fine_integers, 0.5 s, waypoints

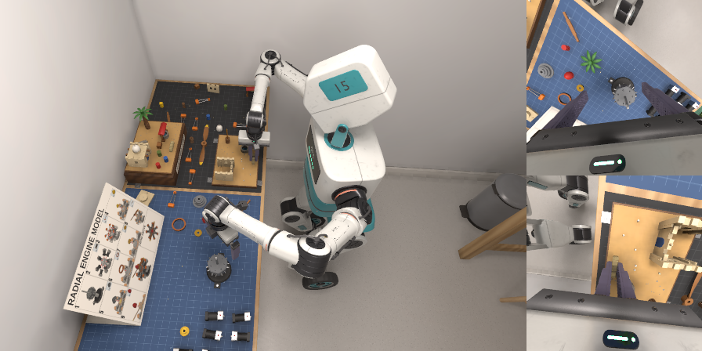R 338 -193 44, 0 0 -100, 99 -13 0, 12. L 481 240 167, 0 0 -100, -59 81 0, 128. Base. Camera 426 680 1314, -8 -52 -85, -100 9 4
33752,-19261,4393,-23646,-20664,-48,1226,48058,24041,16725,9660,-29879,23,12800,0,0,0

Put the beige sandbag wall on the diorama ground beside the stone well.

33844,-19369,3869,-23626,-20603,52,765,48059,24037,16736,9659,-29883,22,12800,-9,-2,0
